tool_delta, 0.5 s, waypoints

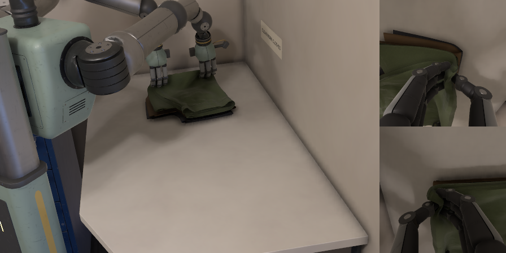R 9 731 1789, 2 97 25, 27 24 -93, 3, tips 0 -15 143, 23 -4 143, 0 6 147, -23 -3 145. L -177 734 1732, -1 100 5, -26 -6 96, 6, tips 0 23 143, 23 5 144, 0 -1 147, -23 4 144. Base. Camera 815, -4 47 88, 100 8 0

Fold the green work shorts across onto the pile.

R500483516504502500497t500518491i500496498m500487494r500491495 L501518513498500500494t500482493i500506496m500513494r500507496 B500500500
